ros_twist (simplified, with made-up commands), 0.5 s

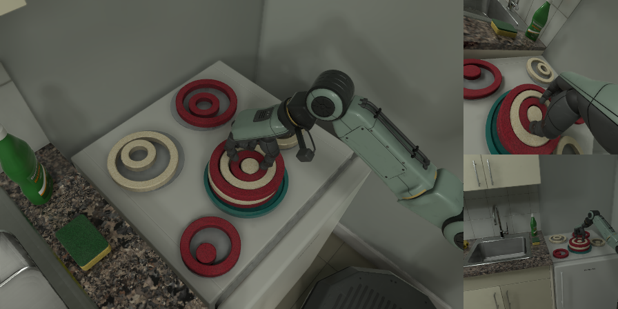R 581 73 946, 0 0 -100, 95 30 0, 30, tips 19 21 149, 19 89 150, 8 52 84, -13 49 74. Base. Camera 358 485 1614, 32 -49 -81, -81 -59 3

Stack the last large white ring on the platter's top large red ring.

twist: {linear: {x: -0.004, y: -0.001, z: 0.018}, angular: {x: 0.00, y: 0.00, z: 0.00}}
gripper: {position: 0.019}
thumb: {thumb_x: 0.000, thumb_y: 0.024, thumb_z: 0.000}
index: {index_x: 0.000, index_y: -0.019, index_z: 0.000}
middle: {middle_x: -0.002, middle_y: 0.000, middle_z: 0.007}
ring: {ring_x: 0.000, ring_y: -0.001, ring_z: 0.006}
cmd_vel: {linear: {x: 0.000, y: 0.000}, angular: {z: 0.000}}
